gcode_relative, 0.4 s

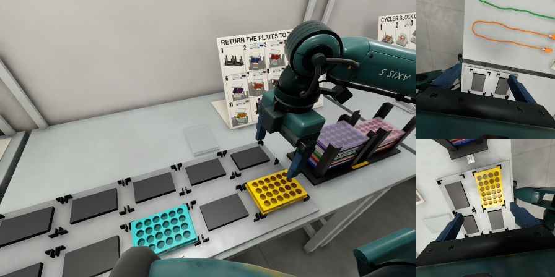R 333 -249 141, 0 0 -100, -100 -5 0, 104. L 290 436 164, -2 1 -100, 100 0 -2, 104. Base. Head -18 43. Camera 108 -26 443, 70 -23 -68, -31 -95 0

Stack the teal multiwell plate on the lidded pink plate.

T1 G91 G1 X-10.4 Y93.7 Z-22.2 A-0.2 B0.4 C0.0 S103.8
